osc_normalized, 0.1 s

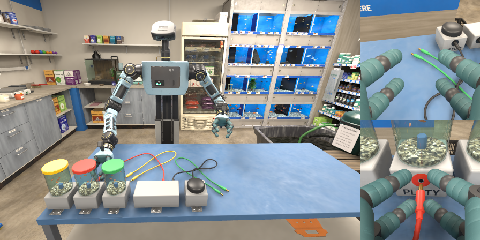R 673 -278 918, 94 5 -33, 5 -100 -1, 15, tips 19 -16 131, 19 15 131, -19 11 129, -19 -11 129. L 502 309 1042, 93 -19 -33, -20 -98 0, 36, tips 19 26 131, 19 -26 131, -19 -26 131, -19 26 131. Base. Camera 1287 52 1411, -93 4 -35, 4 100 1

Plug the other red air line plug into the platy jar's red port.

[0.011, 0.001, 0.001, 0.001, 0.007, 0.000, 0.73, 0.000, 0.000, 0.000, 0.000, 0.000, 0.000, 0.000, 0.000, 0.000, 0.000, 0.000, 0.000, 0.000, 0.000, 0.000, 0.000, 0.000, 0.000, 0.36, 0.000, 0.000, 0.000, 0.000, 0.000, 0.000, 0.000, 0.000, 0.000, 0.000, 0.000, 0.000, 0.000, 0.000, 0.000]
